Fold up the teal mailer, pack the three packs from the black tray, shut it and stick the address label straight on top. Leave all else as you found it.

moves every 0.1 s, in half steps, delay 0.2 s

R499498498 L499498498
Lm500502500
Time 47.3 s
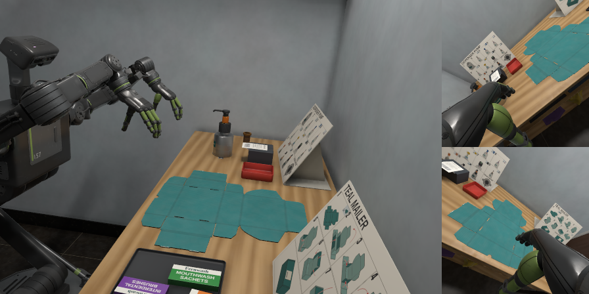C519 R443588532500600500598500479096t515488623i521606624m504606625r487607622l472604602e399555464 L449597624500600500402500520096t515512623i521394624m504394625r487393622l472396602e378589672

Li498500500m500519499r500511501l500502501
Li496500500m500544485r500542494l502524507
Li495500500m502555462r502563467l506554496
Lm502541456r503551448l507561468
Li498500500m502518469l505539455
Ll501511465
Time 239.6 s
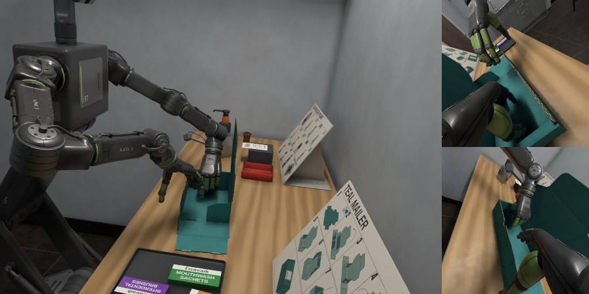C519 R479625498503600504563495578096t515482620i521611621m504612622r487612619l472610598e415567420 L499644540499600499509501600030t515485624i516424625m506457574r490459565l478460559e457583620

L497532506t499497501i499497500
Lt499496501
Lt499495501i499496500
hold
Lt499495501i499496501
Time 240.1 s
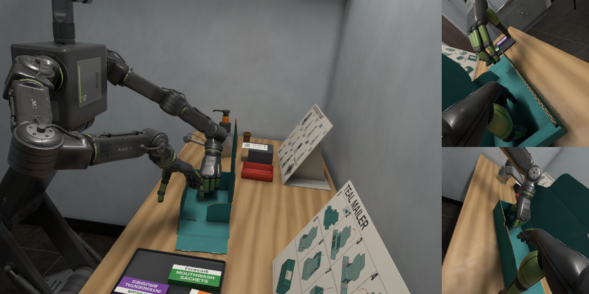C519 R478625498504600504563495578096t515482620i521611621m504612622r487612619l472610598e415567420 L499644539500600500509500600030t516486624i516425625m506457574r490459566l478460559e457583619

R505498502 Lt498494501i498496501
Lt498494500
Li498495501
Li498495500
Lt498494499
Lt498493499i499494500
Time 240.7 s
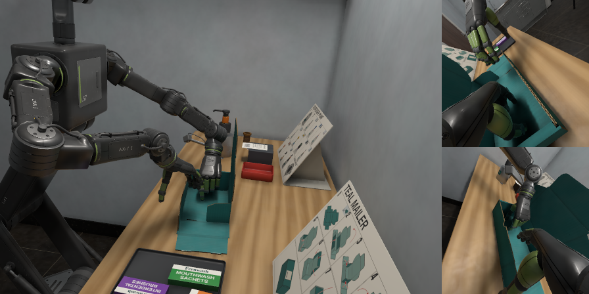C519 R479624498504600504563495578096t515482620i521611621m504612622r487612619l472610598e415567420 L499644540500600500509500600030t516485625i515424626m506457574r490459566l478460559e457583619

Rm500499500
Rt500501501i498499501m500485501r500492502l500498502
Rt500503502i496497502m500453490r500459498l501482508
Rt500505503i495495502m501440467r502433473l505445502
Rt500505503i496495502m502452454r503441454l507432474 Lt497493500
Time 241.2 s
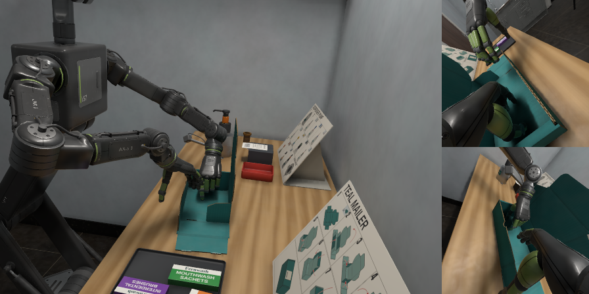C519 R479624498504600504563495578096t515483620i519611622m504591622r487598621l472605601e415567420 L499644540500600500509500600030t516485624i515423625m506457574r490459566l478460559e457583620

Ri498497501m502478464r503472452l506453454
Rm501494483r501494472l502483462
Rm500499494l501499485 Lt497492500
Rm500500498r500500498
Rr500500499l501500498
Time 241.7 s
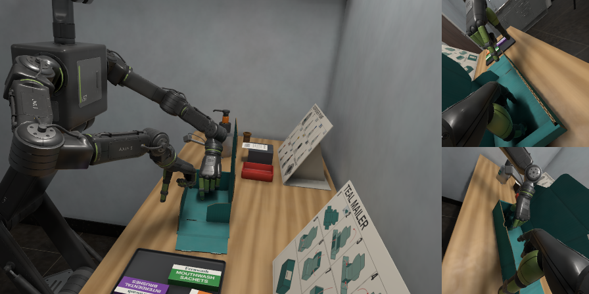C519 R479624498504600504563495578071t515488623i515605624m506544575r490540567l478539563e415567420 L499644540500600500509500600030t516484624i515423625m506457574r490459566l478460559e457583619

Rl500501497
hold
Lt496492500
hold
hold
Lt496492499
hold
Li499496501
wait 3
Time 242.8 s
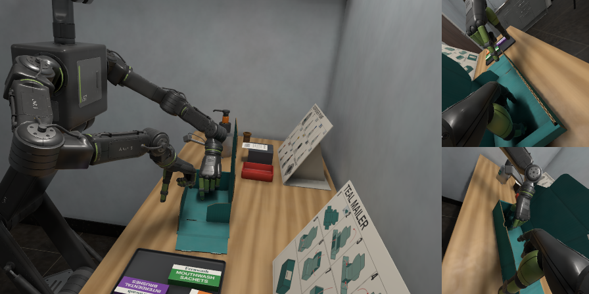C519 R479624498504600504563495578071t515488623i515606624m506544574r490540566l478539560e415567420 L499644540500600500509500600029t515484625i515423625m506457574r490459566l478460559e457583620

hold
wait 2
R505514493500498500500t500513502i500486502
R508526485500494500500t500516500i500482498 Lt495491498
R509532482500494500500t500514499i500484496
R509530482500494500500t500509493i500487484
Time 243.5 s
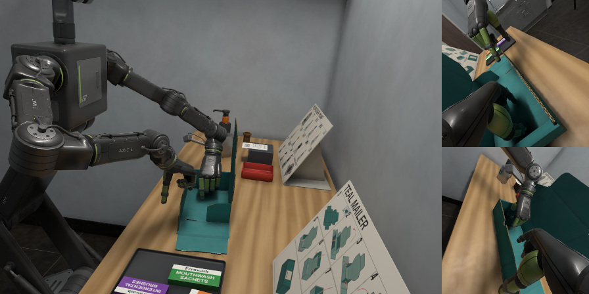C519 R479626497504600504562495578061t515495624i515597625m506544574r490540566l478539560e415567420 L499644540500600500509500600029t515484625i515423626m506457574r490459566l478460559e457583620

R507530483500494500500t501511487i501490485 Lt496492499i499495500
R507530483500494500500t501510485i500497493
R509530484501496502500t500505491i501498496
R514528484501496502500t499500498i500500499
R537518489500496500500t500502501i501496498m500500499r500500499l500500499
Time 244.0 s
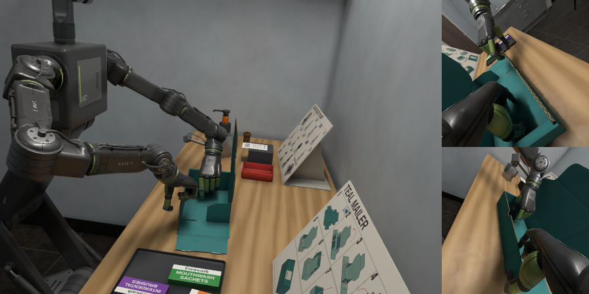C519 R481634492504600504557495582032t516514610i515579610m506544574r490540566l478539560e414569420 L499644540499600499509501600028t514483624i515423625m506457574r490459566l478460559e457583620

R564508498t500507499i501493498m500500497r500500497l500500497 Lt497493500i500496500
R575500513500504500500t501512497i502490496l501500497
R567498528500510500500t500501497i500502500m500500501r500500501l501500501e548504536
R552498534500520500500t500497497r500500502l500500502
R538498534499530498500t500494498l500500502
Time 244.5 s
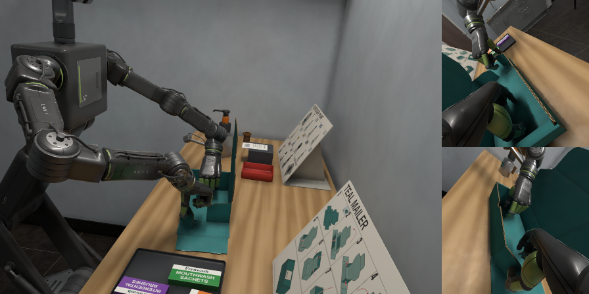C519 R493638492503600504558495582021t516521608i517570605m506544571r490540564l479539557e421573426 L499644540500600500508500600029t515483624i515423625m506457574r490459566l478460559e457583620

R525500534499534498500 Lt496493500i499496501
R516500539500536500500t499498499r500501501
R506502542498536501500
R499504546498532501500
R483502550500522500500
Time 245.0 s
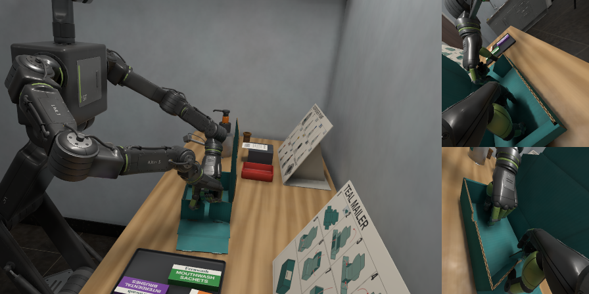C519 R501637503505600503580495559029t515516607i516577608m506544574r490540566l479539560e429576434 L499644540500600500509500600028t515483624i515423625m506457574r490459566l478460559e457583619

R472500546502512499500t501499499
R479500529 Lt496494500
hold
hold
Rt502499499
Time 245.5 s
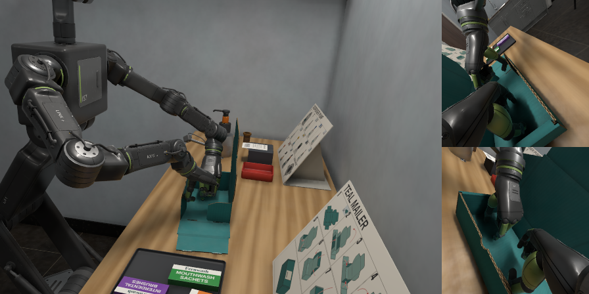C519 R497637512505600503586494550029t515516607i516577608m506544574r490540566l479539560e429581438 L499644540500600500508500600028t515483625i515422626m506457574r490459566l478460559e457583619

Li500496500
Lt496495499
R503498494
R523486470498492501500
R539472445497484504500
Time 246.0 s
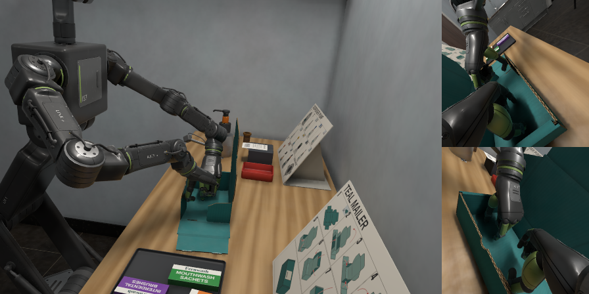C519 R497637512505600503586494550028t516517607i516577608m506544574r490540566l479539560e429581437 L499644540500600500508500600028t515483624i515422625m506457574r490459566l478460559e457583619

R528456433490478512500 Li500497501
R505448436482472521500t499500500 Lt497496500
R493452447483470523500 Lt496496500
R490466455487468518500 L496530502503500501500
R495484455496460509500e500478491 L502516490514494501500
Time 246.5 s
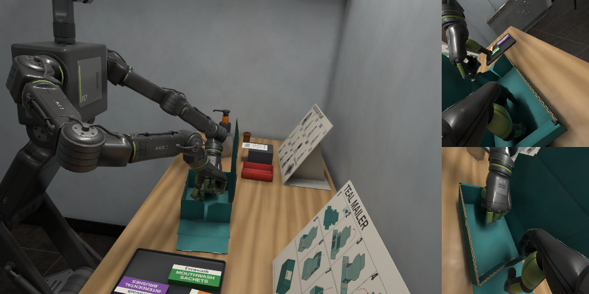C519 R501626496493599492573510567029t516517607i516577608m506544574r490540566l479539560e432567433 L499644540500600500508500600029t515484624i515423626m506457574r490459566l478460559e457583620

R499496455504452503500 L509500482525488500500
R503506453510450497500 L511490492526488498500t501501500
R502510456514450493500 L509486509519490497500t503503500i498492500
R501510459516450492500 L501490531511494499500t503504500i498495500
R499508464516452492500 L496492545i499499499
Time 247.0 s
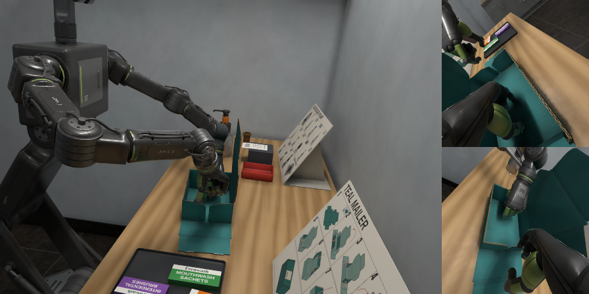C519 R501626484495600493538508592029t516517607i516577608m506544574r490540566l479539560e430566431 L501642538499599516501484599028t513481624i515420626m506457574r490459566l478460559e461578615

R499504480508470494500 L497496549i500503500
L498498544i501504500
R498500501500498500500 L498498544
L498498539
L499498523t501501501
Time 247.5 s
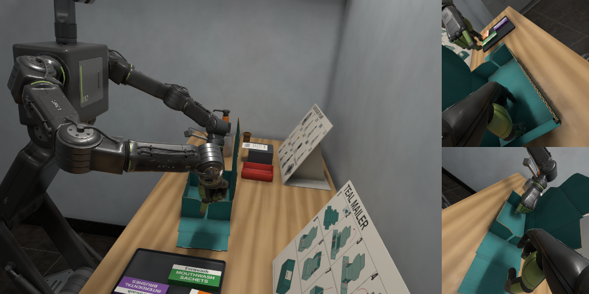C519 R501627479500600500517500599029t516517607i516577608m506544574r490540566l479539560e431569432 L501641550499598517500483598029t514483624i515422626m506457574r490459566l478460559e459577624

L497498508
R498498501 Lt501500500
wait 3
R496496502
R494496501 L497498504
hold
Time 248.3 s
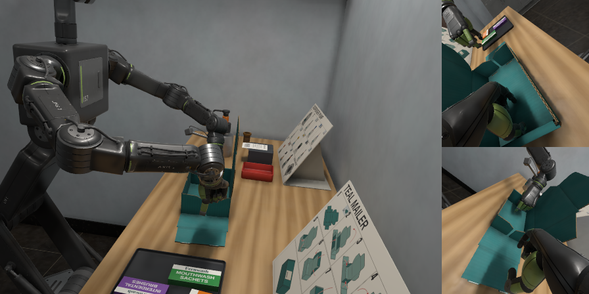C519 R501627479500600500517500599029t516517607i516577608m506544574r490540566l479539560e431569432 L501641553499598517500483598029t515483624i515422626m506457574r490459566l478460559e458577626

hold
hold
R489524479521496498500 L493494465482504500500
R478552455542494494500 L489494436469508501500
R478570446542496494500 L490508447475506500500
R486570456528496494500 L493522474487504500500
